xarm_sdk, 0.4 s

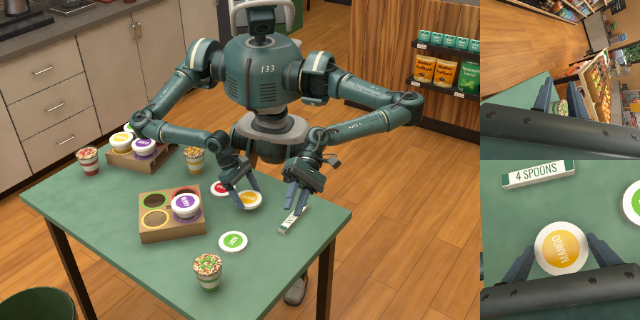R 376 84 44, 9 49 -87, 99 -16 1, 86. L 588 307 238, 91 -1 -41, 31 -66 69, 24. Base. Camera 1454 598 1048, -73 -36 -58, -40 91 -6
right.set_servo_cartesian([376.1, 84.3, 44.1, 179.5, -29.8, 81.0])
right.set_gripper_position(664)
left.set_servo_cartesian([588.5, 307.0, 237.9, 121.2, -36.7, 69.6])
left.set_gripper_position(185)
base.move(0.0, 0.0, 0.0)

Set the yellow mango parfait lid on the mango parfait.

right.set_servo_cartesian([360.8, 12.1, 99.8, 179.9, -30.0, 95.0])
right.set_gripper_position(648)
left.set_servo_cartesian([588.4, 306.6, 238.2, 121.2, -36.7, 69.6])
base.move(0.0, 0.2, 0.0)
